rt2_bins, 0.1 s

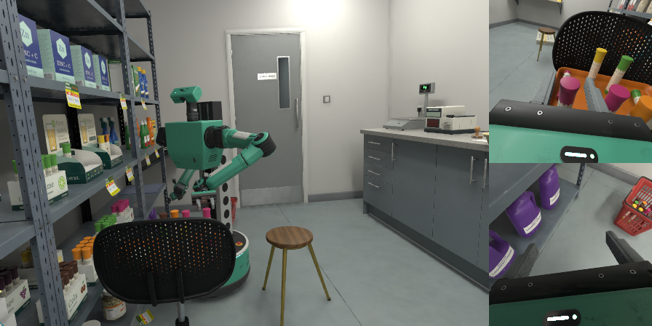R -68 -345 533, -43 -70 -56, -90 32 29, 110. L 572 529 774, 69 71 -14, 72 -70 0, 46. Base. Camera 1530 1391 1170, -81 -56 -17, -56 83 -5

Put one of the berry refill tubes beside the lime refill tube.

0 128 128 128 128 128 128 0 130 129 125 128 128 128 148 128 128 128
